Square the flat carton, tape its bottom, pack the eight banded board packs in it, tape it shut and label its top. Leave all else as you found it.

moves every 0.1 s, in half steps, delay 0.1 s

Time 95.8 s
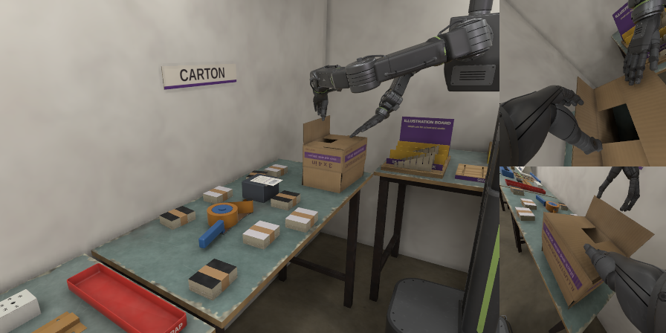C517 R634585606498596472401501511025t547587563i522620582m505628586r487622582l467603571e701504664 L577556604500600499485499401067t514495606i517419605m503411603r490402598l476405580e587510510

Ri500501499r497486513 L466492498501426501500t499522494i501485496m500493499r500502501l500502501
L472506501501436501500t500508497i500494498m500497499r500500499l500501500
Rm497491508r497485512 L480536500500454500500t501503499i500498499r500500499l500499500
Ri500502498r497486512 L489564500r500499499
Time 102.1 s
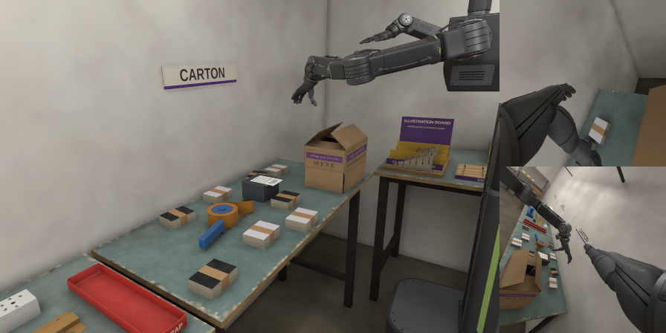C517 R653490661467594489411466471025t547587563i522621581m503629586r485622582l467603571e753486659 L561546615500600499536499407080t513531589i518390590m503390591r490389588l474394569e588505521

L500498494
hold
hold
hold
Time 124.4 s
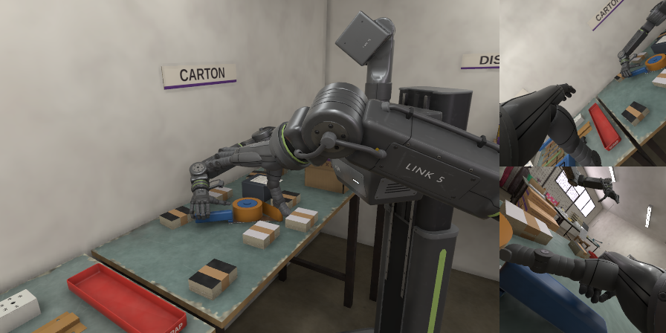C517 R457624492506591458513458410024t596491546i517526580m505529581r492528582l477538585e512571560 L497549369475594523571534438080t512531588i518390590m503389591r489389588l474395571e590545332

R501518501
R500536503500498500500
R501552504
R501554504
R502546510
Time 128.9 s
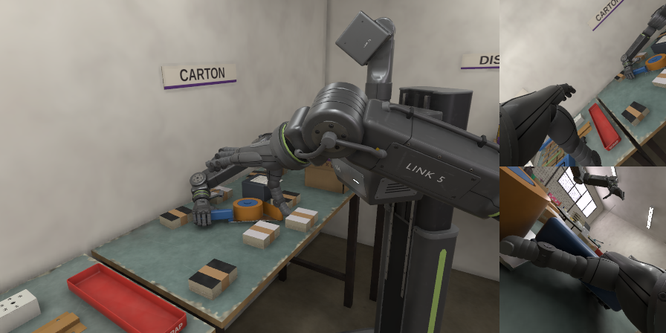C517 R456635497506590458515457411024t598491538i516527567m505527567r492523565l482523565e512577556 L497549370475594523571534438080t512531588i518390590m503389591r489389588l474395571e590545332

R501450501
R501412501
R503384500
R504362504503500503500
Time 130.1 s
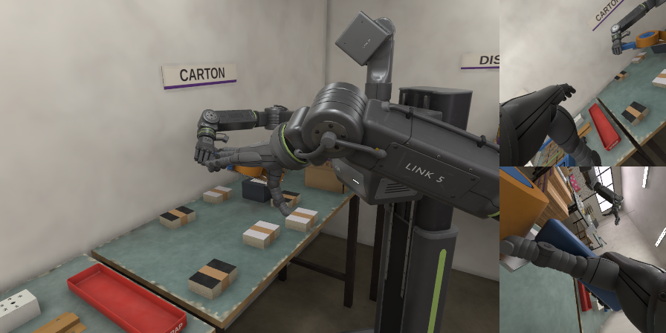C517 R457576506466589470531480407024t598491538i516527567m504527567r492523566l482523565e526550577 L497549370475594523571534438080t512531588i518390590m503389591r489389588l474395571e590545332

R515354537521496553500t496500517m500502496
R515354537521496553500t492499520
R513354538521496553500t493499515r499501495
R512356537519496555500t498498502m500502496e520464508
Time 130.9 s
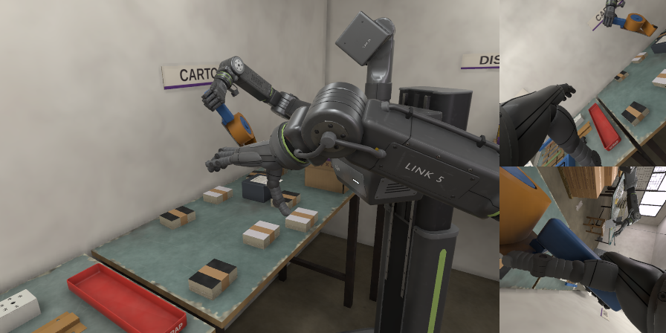C517 R459528518417554483534522408024t595491551i516528567m504528568r492524566l482523565e534540581 L497549370475594523571534438080t512531588i518390590m503389591r489389588l474395571e590545332

R512358537521496556500t503500485
R511358538521498556500t502500491
R511366535521498553500t500499500m500503497
R508404527515498537500t497498509
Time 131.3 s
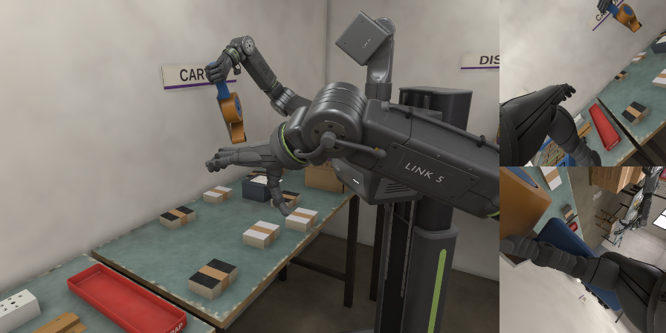C517 R460504525405526485525541412023t598492539i516528567m504529568r492524566l482523565e533536580 L497549370475594523571534438080t512531588i518390590m503389591r489389588l474395571e590545332

R506446514509500520500t494497515
hold
hold
hold
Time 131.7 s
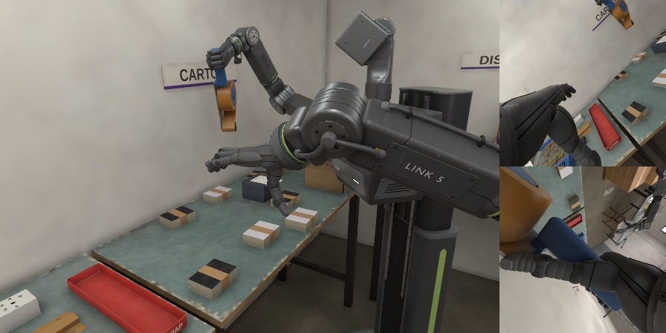C517 R460497527403517486521546414027t593489552i516528567m504530568r492524566l482523565e532534580 L497549370475594523571534438080t512531588i518390590m503389591r489389588l474395571e590545332

hold
B498499499
B493496495
B484491488
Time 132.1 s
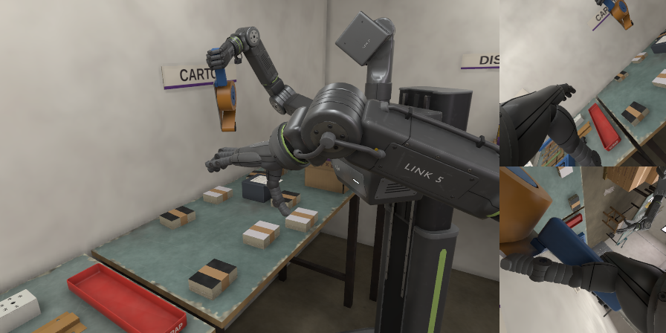C517 R461498528403518486520546413027t593489552i516528567m504530568r492524566l482523565e534534581 L497549371475594523571534438080t512531588i518390590m503389591r489389588l474395571e590545333

B476486482
B468482477
B461479472
R504500501504500499500 B454476467
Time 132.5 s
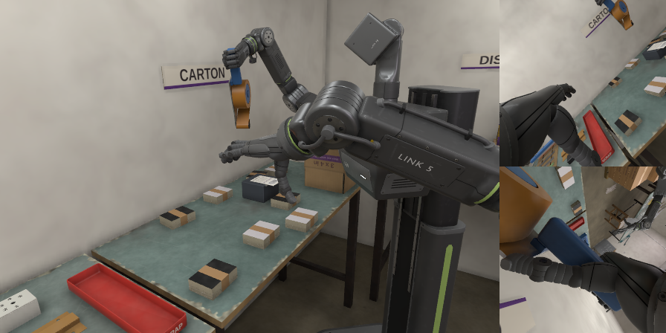C517 R478497546402517493514546412027t593489552i516528567m504530568r492524566l482523565e555534594 L503549387476594524566534433080t512531588i518390590m503389591r489389588l474395571e594545343

B449473464
R504498499504500496500 B445471461
B442470458
R504498501503500497500 B440469456
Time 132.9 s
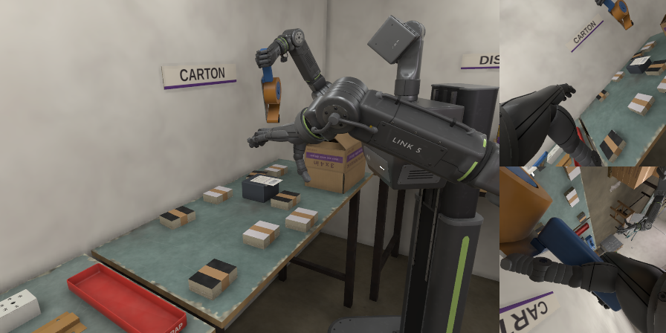C517 R510498575402518505504546411027t593489552i516528567m504530568r492524566l482523565e592534613 L517549414479594527558534426080t512531588i518390590m503389591r489389588l474395571e601545359

R504498499 B440468456
B440468457
B441470458
B444471460
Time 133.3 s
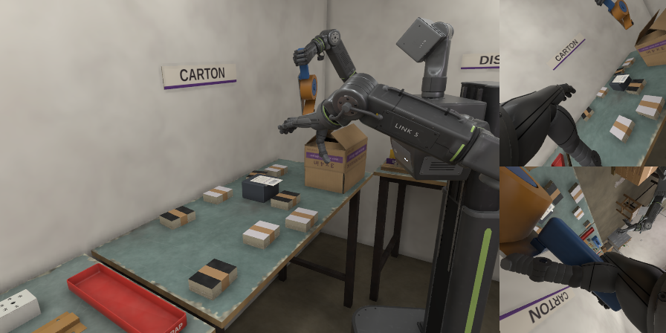C517 R550498602403518518493546412027t593489552i516528567m504530568r492524566l482523565e636534629 L535549442483594529547534419080t512531588i518390590m503389591r489389588l474395571e611545376

B449473463
B454475467
B460479471
B467482476
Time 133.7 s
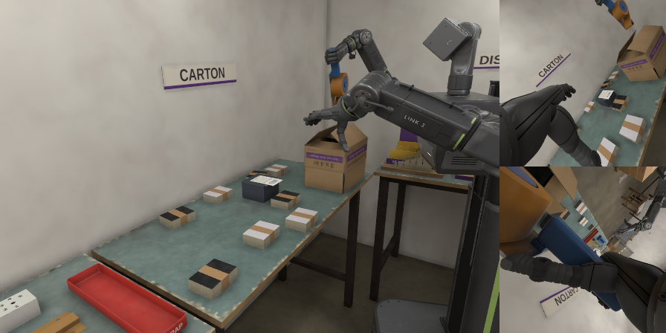C517 R584498620406518528483546413027t593490552i516528567m504530568r492524566l482523565e671534637 L552549462486594531539534414080t512531588i518390590m503389591r489389588l474395571e621545388

B475486481
B482490487
B491495493
hold
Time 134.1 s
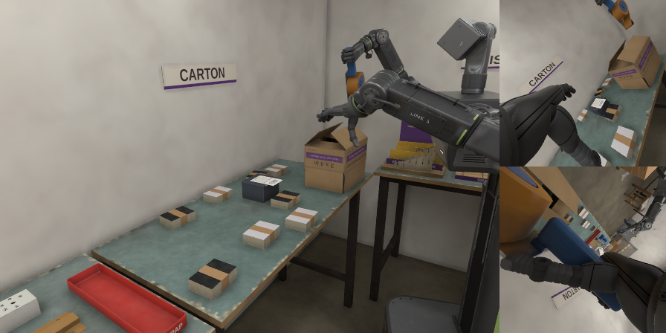C517 R599498626407518532480546414027t593490552i516528567m504530568r492524566l482523565e686534640 L560548469487594531535534413080t512531588i518390590m503389591r489389588l474395571e625545393

R496498496
hold
hold
hold
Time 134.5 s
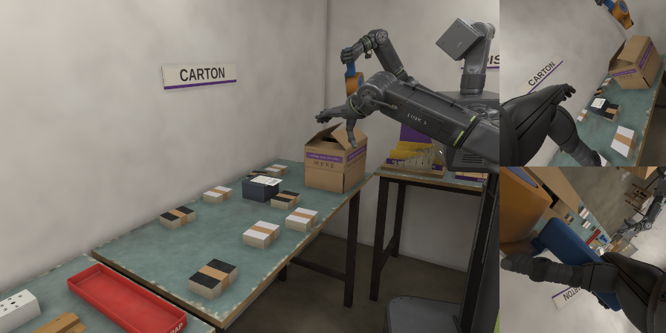C517 R597498625407518532480546414027t593490552i516528567m504530568r492524566l482523565e686534640 L559549469488594532535534413080t512531588i518390590m503389591r489389588l474395571e625545393

hold
hold
hold
L512504548496500499500t500498503i500504503m500503502r500502502l501503503
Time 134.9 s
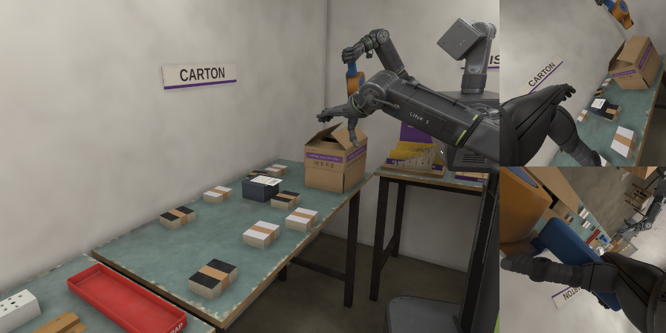C517 R597498625407518532480546414027t593490552i516528567m504530568r492524566l482523565e686534640 L559549469488594532535534413080t512531588i518390590m503389591r489389588l474395571e625545393

L526508597494500497500t500492507i500510507m500509507r500508507l502507508
L534512638491500497500t501489509i500513509m500512509r500512509l502505505
L537512652491500497500t501490507i500505504m500510507r500508506l501505505
R503498500 L537514655491500497500i500504503r500506504l500503503
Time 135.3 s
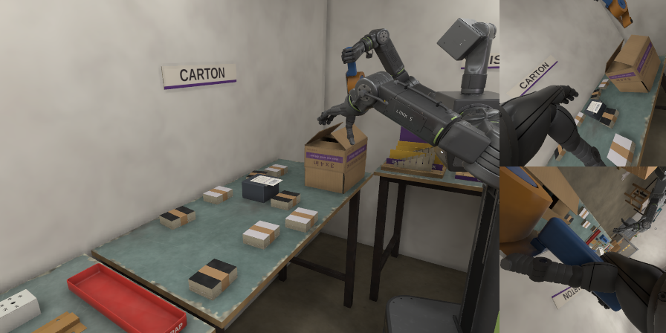C517 R597498625407518532480546414027t593490552i516528567m504530568r492524566l482523565e686534640 L563551487490596527536529411080t513522597i518401598m503400599r489399596l477403579e613549400

L538512653491500497500t500499502i500501501m500501500e387514600
L538512653491500497500t500494502i500509504m500504501e392502612
L538512653490500496500t500503498i500502501m500500501
L540514655490500496500t500500499m500500501e409476632
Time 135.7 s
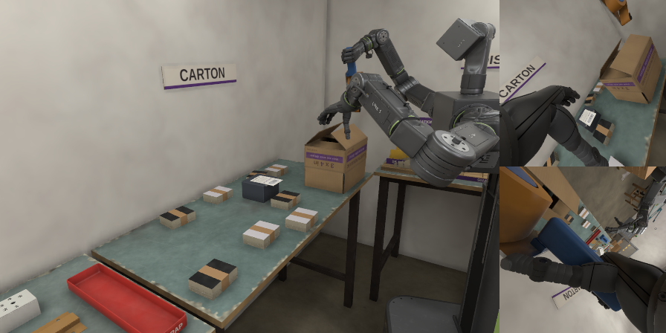C517 R597498625407518532480546414027t593490552i516528567m504530568r492524566l482523565e686534640 L569553513492597522536523410080t513517599i518406600m503404601r489402598l476405580e594550417

Re496494499 L540514655490500496500t500491503i500503501m500501500e422466639
L540514655491500497500t500501500i500499500m501500500e438450640
L538516653490500499500t500497502i500501501m500502501e450448644
L537514652490500499500t500505498i500497499m500499500e463448651
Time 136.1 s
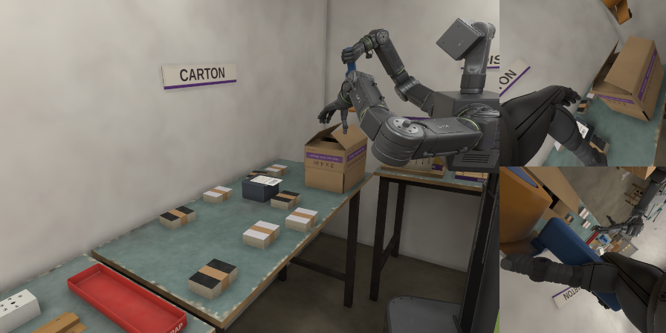C517 R597498626407518532480546414027t593490552i516528567m504530568r492524566l482523565e686534640 L574556539494599516537517409080t513516600i518404600m504403601r489402598l476405580e582543440

L537516652490498496500e477446650
L537514652490498496500e492450656
L535516651491498497500
L535514651491500497500
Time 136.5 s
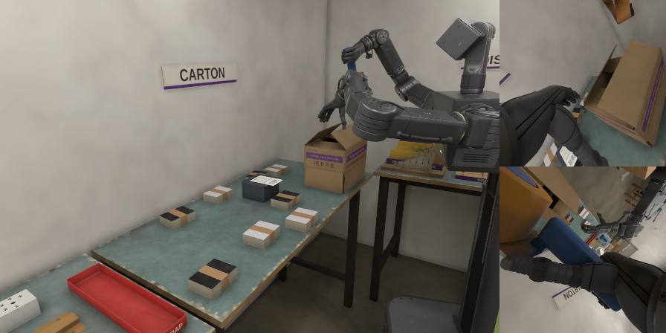C517 R598498626407518532480546414027t593490552i516528567m504530568r492524566l482523565e686534640 L580558564497600509538510408080t513519599i518403600m503403601r489402598l476405580e580535466

L535516651491500497500
L535518645491500497500
L535524631493500499500e551486638
L530542590496500499500e540484588
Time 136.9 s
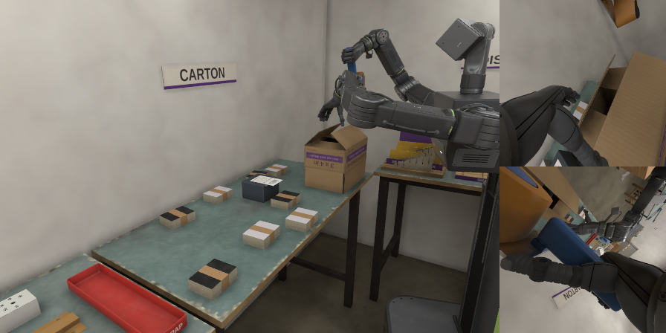C517 R598498626407518532480546414027t593490552i516528567m504530568r492524566l482523565e686534640 L586561589499600503538503407080t513519599i518403600m503403601r489402598l476405580e585533491

R503502494 L522560543e521492542
R504536490 L516574507e502510510
R503572489 L513580490
R497586483 L511576488
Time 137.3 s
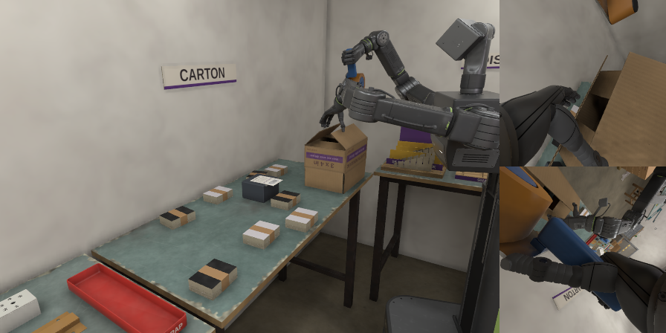C517 R598503625407518532480546414027t593490552i516528567m504530568r492524566l482523565e690536640 L589572594499600502538503407080t513519599i517403599m503403601r489402598l476405580e587533496

R491580478 L511570491
R484570471 L510560493
R480562466 L504552493
R484542473 L500538494i501502501
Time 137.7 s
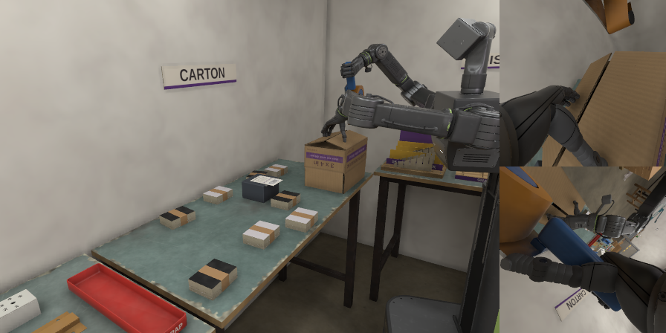C517 R595515621407518532479546414027t593490552i516528567m504530568r492524566l482523565e695540640 L591581593499600503538503407080t512519599i517402599m503402600r489402598l476405580e586538495

L499528496t501500501
hold
R500500497 Li500499500
Lt502498501m500499501
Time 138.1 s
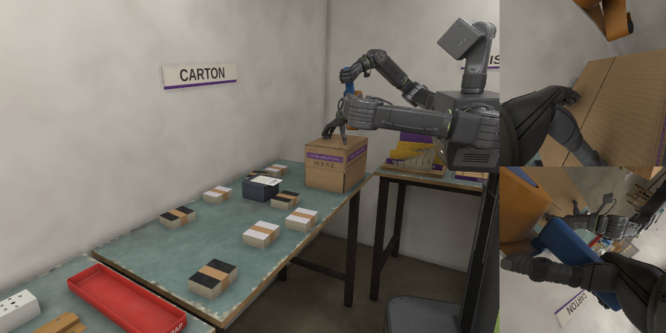C517 R595518620407518532480546414027t593490552i516528567m504530568r492524566l482523565e695541640 L591583593499600502538503407080t512520599i518403600m504403600r489402598l476405580e586539496

hold
hold
L499516496t502497501
R497496497 Lm499499502
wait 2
Lt503497501m499499501
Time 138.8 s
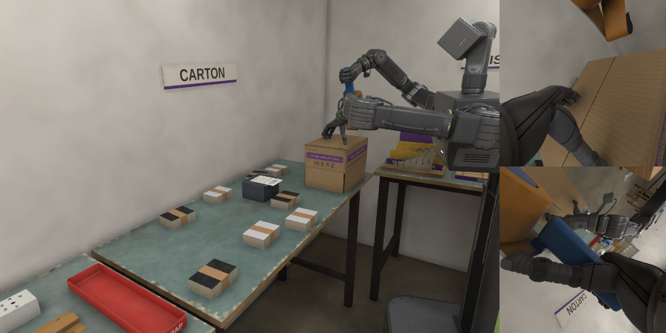C517 R594518619407518532480546414027t593490552i516528567m504530568r492524566l482523565e695541640 L591583593499600503538503407080t512519599i518402600m504402601r489402598l476405580e586539496

hold
hold
Rt489494517i500500494m500498490r501500492l503500494
Rt486494521m500498489r501499491 Lt504497502
Rt487494518
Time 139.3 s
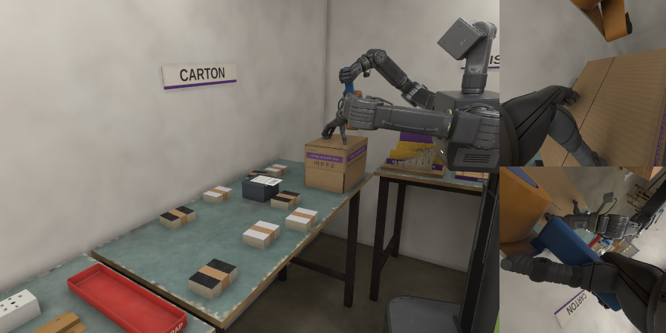C517 R594518619407518532480546414027t591489557i516528567m504529568r492524565l483524565e695541640 L591583593499600503537503407080t511519598i518402600m503402601r489402598l476405580e586539496

Rt490495510
Rm500500492 Lt505497501m499500500
hold
hold
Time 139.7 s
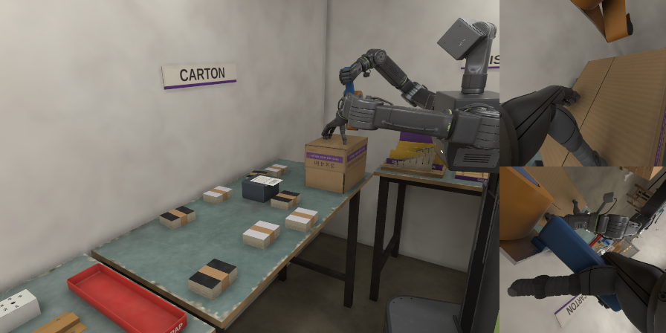C517 R594518619407518532480546414032t578484573i516528566m505528566r493523564l483523564e695541640 L591583593499600503537503407080t512519598i518402600m503402601r489402598l476405580e586539496

hold
Lt506497502
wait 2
R525512532485500513500
R549526561468502527500
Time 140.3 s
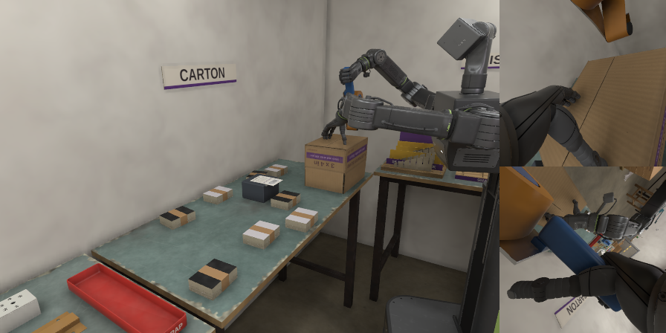C517 R594518620407518531480546414032t578483573i516528566m505528566r493523564l483523564e697541640 L591583593499600502537503407080t512519599i518402600m503402600r489402598l476405580e586539496

R567554584461502535500
R565572579461504532500 Lt505496502
R538564550471504525500
R509544514480504515500 Lt506495502
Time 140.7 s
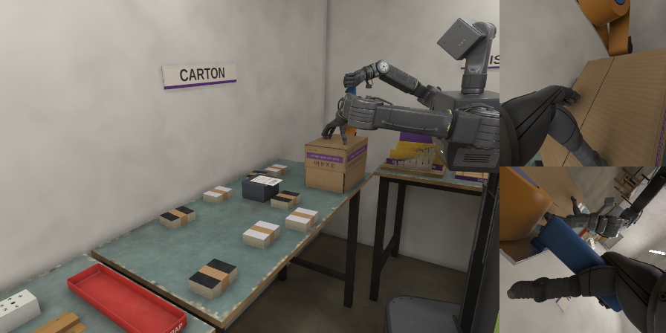C517 R603527631405507529473522406032t578483573i516528566m505527566r493522563l483523563e719545634 L591583593499600502537503407080t512520599i518402600m503402600r489402598l476405580e586539496

R484522482490502507500
R472506465 Lm500501502
R477486469499500499500 Lt506495502
R487470479
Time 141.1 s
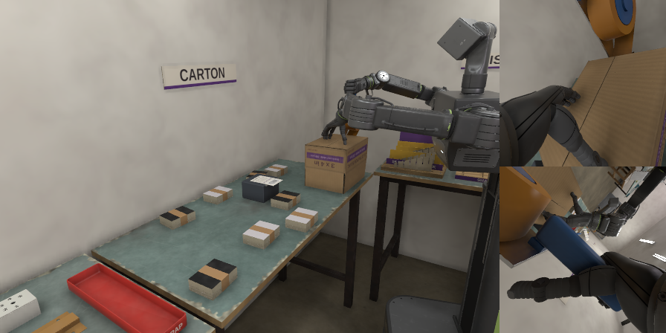C517 R602531630405503530471515406032t578483573i516527566m505527566r493523564l483523564e719545634 L591583593499600502537503407080t512520598i518402600m503402600r489402598l476405580e586539496

R494458489 Lt506494502
R497452494
R497448494497500500500 Lm500501501
R494448492499500499500 Lt507494503
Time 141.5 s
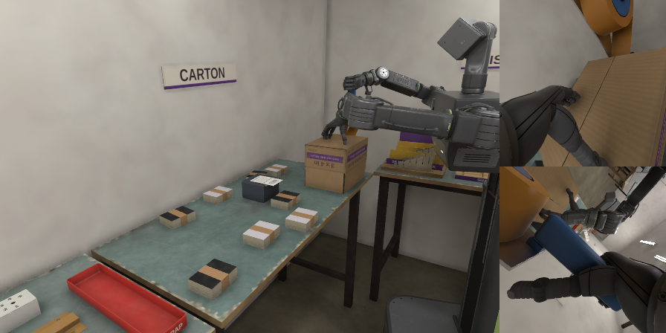C517 R601525628405504529472517406032t578483573i516527566m505527566r493523564l483524564e716544636 L591583593499600502537503407080t512519598i518402600m503401601r489402598l476405580e586539496

R487454482504502496500
R478464471510502490500 Lm500502501
R464484454515502487500
R452504440518502484500
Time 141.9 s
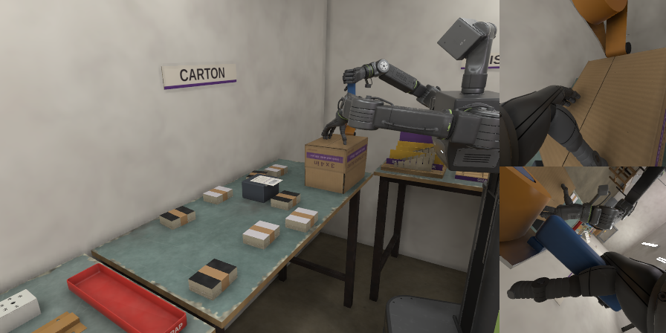C517 R598518625405507530473522406032t578483573i516528566m505527566r493523564l483524564e708544638 L591583593499600502537503407080t513519599i518402600m503402601r489402598l476405580e586539496

R443514426520500485500
R439518419520500485500
R438516418515500487500
R443512423510502490500e415488504 Lt507493503m500502501
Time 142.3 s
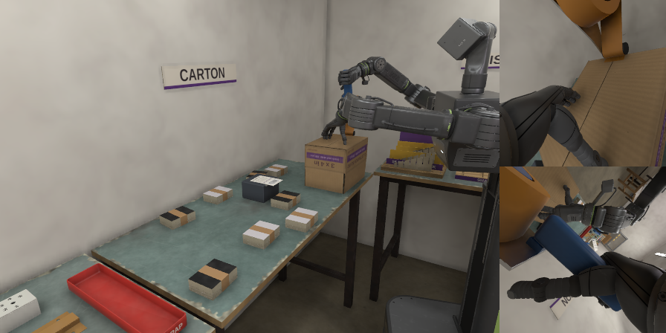C517 R590521614406512531475536410032t578483573i516527566m505527566r493523564l483524564e692543641 L591583593499600502537503407080t513519599i518402600m503402601r489402598l476405580e586539496

R458510446504502496500e446488501
Re479494499
hold
hold
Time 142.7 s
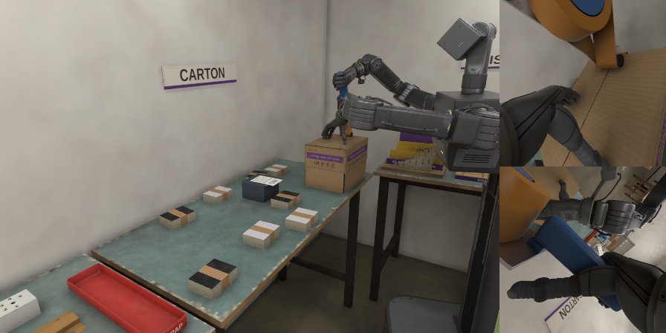C517 R583522606406514532476541412032t578483573i516527566m505527566r493523564l483524564e685541640 L590583593499600502537502407080t513519599i518402600m504402600r489402598l476405580e586539496

R499502499 Lt506492503m499502502
hold
R500502500 L500510497t503495502i500498498m499500500r500497498l500498498
R501500501496500504500 L499498499m499499499
